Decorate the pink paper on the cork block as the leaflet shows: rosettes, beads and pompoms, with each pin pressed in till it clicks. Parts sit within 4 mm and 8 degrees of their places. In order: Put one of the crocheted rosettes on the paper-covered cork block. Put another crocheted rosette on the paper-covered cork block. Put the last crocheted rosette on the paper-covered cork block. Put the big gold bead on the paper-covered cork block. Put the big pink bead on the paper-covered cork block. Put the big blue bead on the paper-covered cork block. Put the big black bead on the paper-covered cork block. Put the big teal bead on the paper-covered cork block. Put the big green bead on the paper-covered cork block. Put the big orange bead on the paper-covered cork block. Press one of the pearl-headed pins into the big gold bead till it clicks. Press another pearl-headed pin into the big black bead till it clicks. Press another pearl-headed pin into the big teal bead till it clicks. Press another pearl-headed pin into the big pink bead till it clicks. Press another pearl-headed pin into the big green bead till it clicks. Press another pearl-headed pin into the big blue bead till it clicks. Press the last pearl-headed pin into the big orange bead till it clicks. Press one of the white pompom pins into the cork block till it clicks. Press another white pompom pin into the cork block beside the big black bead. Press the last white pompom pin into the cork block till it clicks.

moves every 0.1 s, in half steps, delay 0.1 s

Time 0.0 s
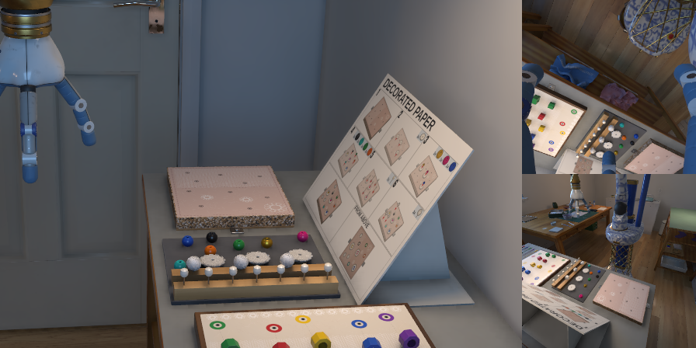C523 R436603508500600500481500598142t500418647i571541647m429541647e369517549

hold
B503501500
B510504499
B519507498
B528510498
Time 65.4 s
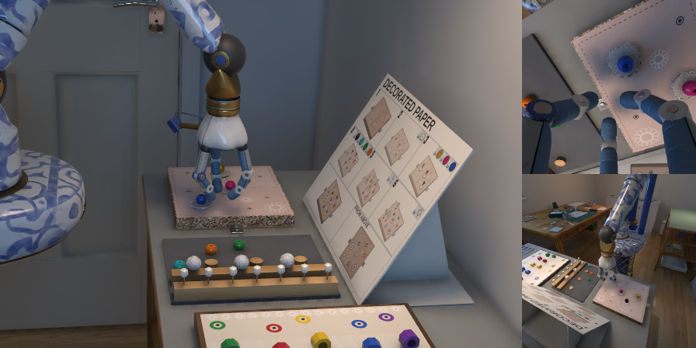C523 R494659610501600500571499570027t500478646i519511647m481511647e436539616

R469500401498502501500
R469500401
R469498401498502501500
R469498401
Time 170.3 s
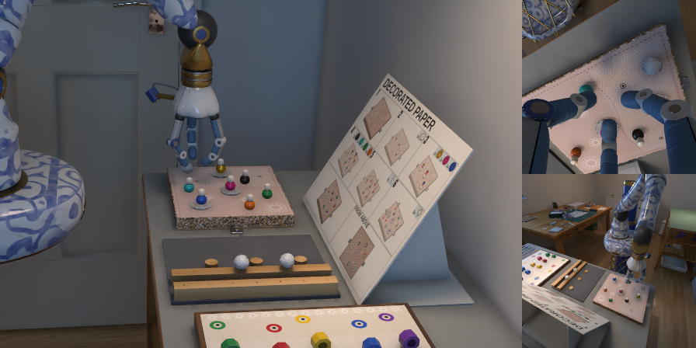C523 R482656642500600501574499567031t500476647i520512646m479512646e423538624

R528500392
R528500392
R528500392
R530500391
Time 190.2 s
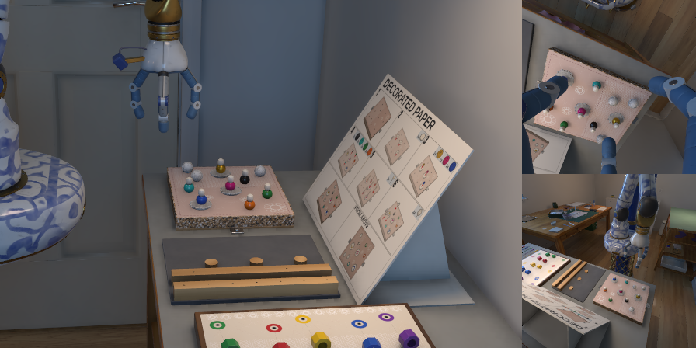C523 R464631637503600499495501600101t500441647i550529647m450529647e411522601

R429462443t500481499i517510499m483510499
R446472459t500488500i513508499m487508499
R465482473
R484492488t500496500
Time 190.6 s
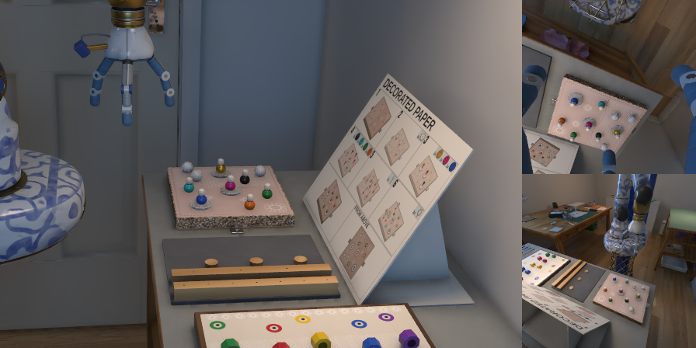C523 R451624627502600499495501600142t500421646i570540646m430540646e402517580

hold
Rt500498500
hold
hold
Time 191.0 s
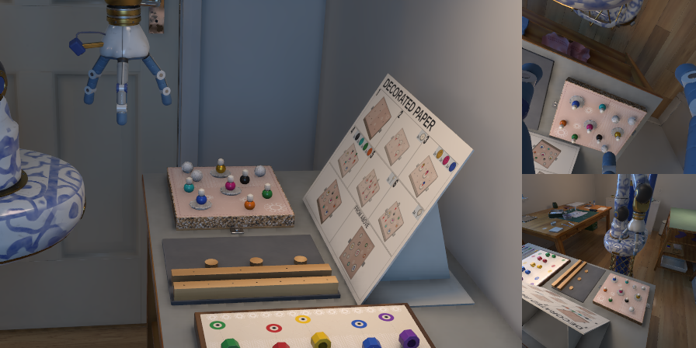C523 R450624626502600498495502600142t500417646i571541646m429541646e401517577

hold
hold
hold
hold
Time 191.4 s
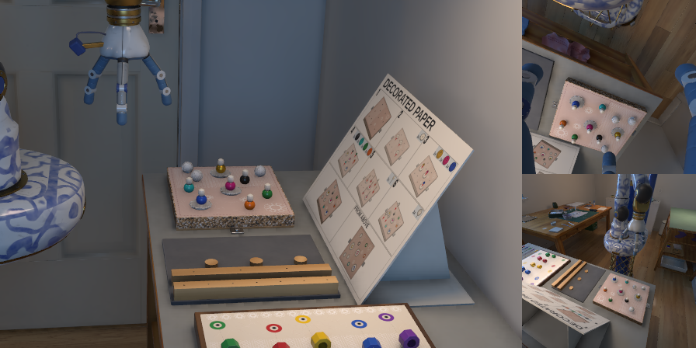C523 R450624626502600498495502600142t500418647i571541646m429541646e401517577

hold
hold
hold
hold
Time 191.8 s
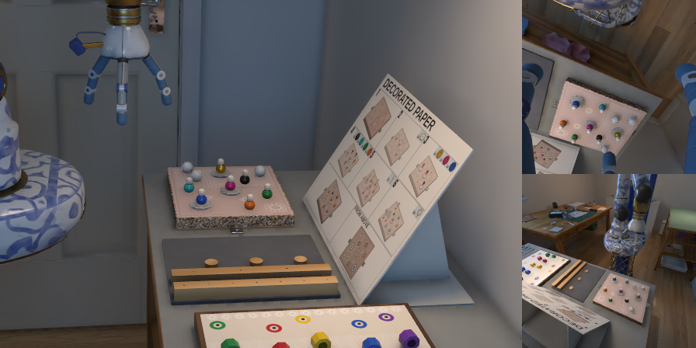C523 R450624626502600498495502600142t500418647i571541646m429541646e401517577

done
